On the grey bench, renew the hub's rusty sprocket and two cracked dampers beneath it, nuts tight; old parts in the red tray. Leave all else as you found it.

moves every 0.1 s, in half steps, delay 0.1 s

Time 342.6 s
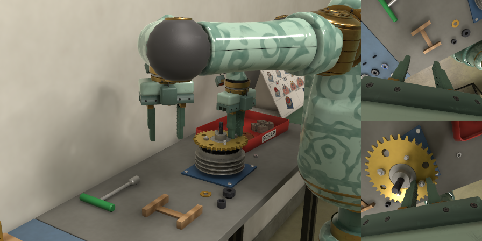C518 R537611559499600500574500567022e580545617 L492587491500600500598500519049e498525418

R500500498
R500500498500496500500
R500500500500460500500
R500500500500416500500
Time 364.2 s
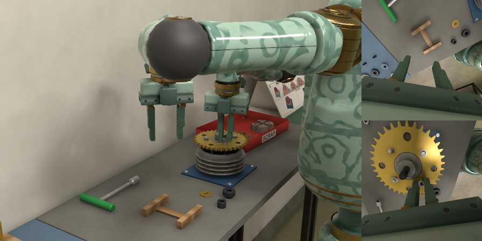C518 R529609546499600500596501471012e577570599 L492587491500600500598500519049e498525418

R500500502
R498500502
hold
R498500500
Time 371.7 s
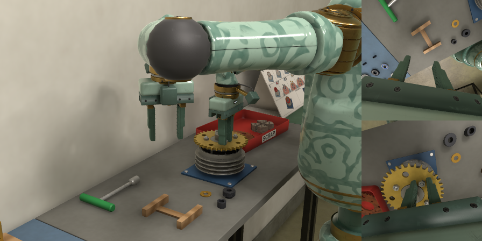C518 R529611546499600500446500416021e574561603 L492587491500600500598500519049e498525418

R500498500500380500500
R502498498500382502500e510528489
R502498498500382502500
R500500500500382500500
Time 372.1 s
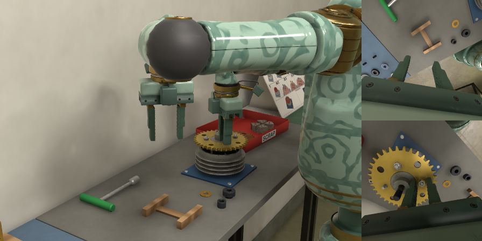C518 R529610546499600500540500408021e576566601 L492587491500600500598500519049e498525418

R500500500502382500488e509524485
R500500500502412500500
R502500500500458500500
hold
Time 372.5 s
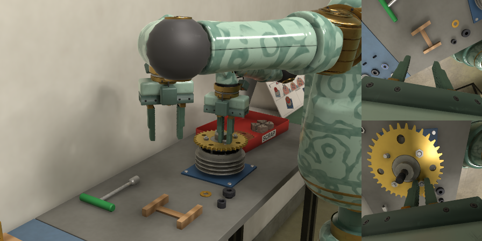C518 R529610546499600500593501464012e577571598 L492587491500600500598500519049e498525418

R500500500500500500497
R500500500500530500497
R500500500500578500497
R500500500500610500505e494480513
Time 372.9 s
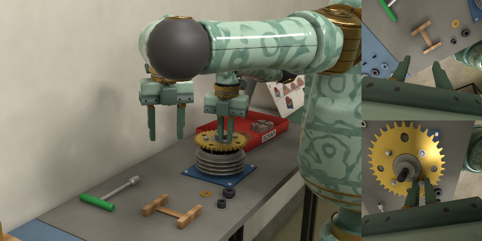C518 R529610546499600500592501461012e577570598 L492587491500600500598500519049e498525418

R500500500500618500500
R502500500500618500500
R502500500500620500500e492478509
R500500500500618500500
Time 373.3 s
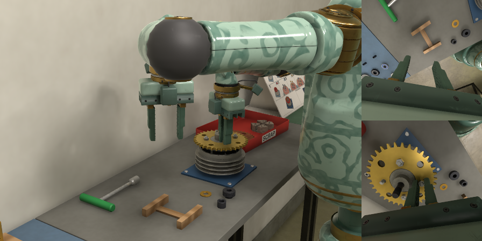C518 R529610546499600500533500406012e576565601 L492587491500600500598500519049e498525418

R500500498500618500500
R500500498500618500500e493478507
R502500498500620500500
R502500498500618500500
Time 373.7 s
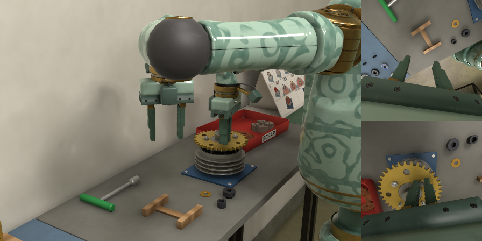C518 R529610546499600500449500414012e574560603 L492587491500600500598500519049e498525418

R500498498500618500500e493478505
R500498498498620500500
R500500498498618500500
R500498498498618500500
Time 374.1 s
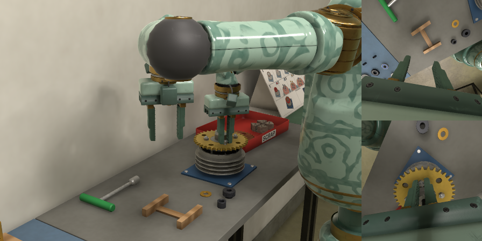C518 R529611546499600500404499473012e573555604 L492587491500600500598500519049e498525418

R500498498500618498500e493478503
R500498498500620498500
R500498498500620500500
R500498498500618500500
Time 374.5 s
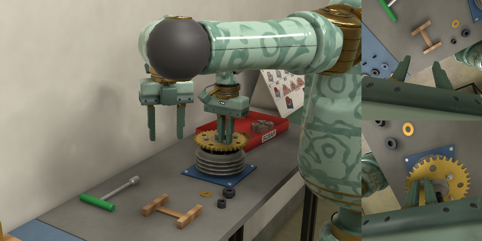C518 R529611546500600500424499565012e571550605 L492587491500600500598500519049e498525418

R500498498500618500500e496480501
R500498498500618500500
R500498498500620502500
R500498498500620502500
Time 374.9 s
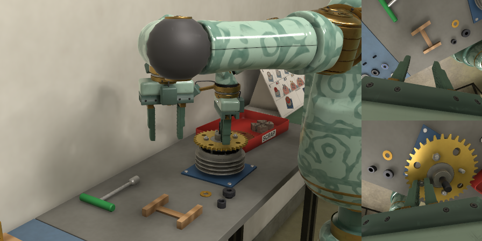C518 R529611546500600501500499600012e570545605 L492587491500600500598500519049e498525418

R500498498498618500500
R500498498498588500500
R500498498500544500500
hold
